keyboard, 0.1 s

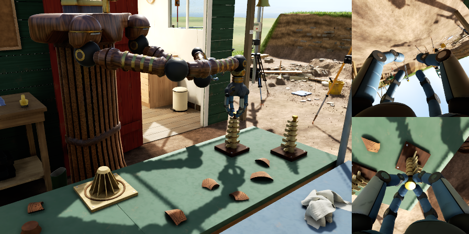R 333 538 1624, 0 100 0, -30 0 96, 23, tips 0 -21 178, 21 0 179, 0 21 178, -21 0 179. L 328 464 2355, 62 64 45, -70 20 68, 48, tips 0 34 179, 34 0 179, 0 -34 179, -34 0 179. Base. Camera 769, 0 33 95, 100 0 0

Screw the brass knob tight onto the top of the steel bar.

R> e10 x15
